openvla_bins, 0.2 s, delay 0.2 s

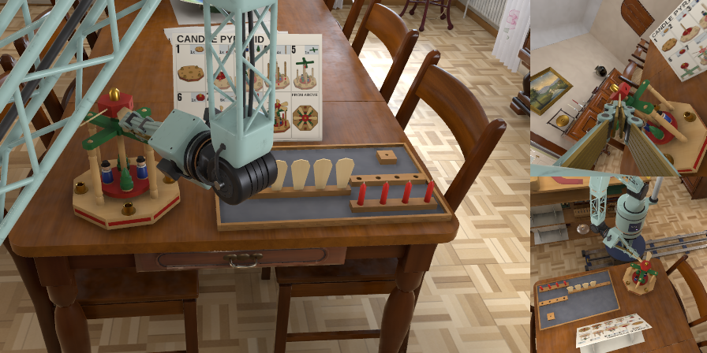R -269 -107 1078, -69 -30 66, 45 54 71, 1. Base. Camera 1544, 4 -82 -57

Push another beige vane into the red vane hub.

127 129 128 127 130 130 0 128 128 128
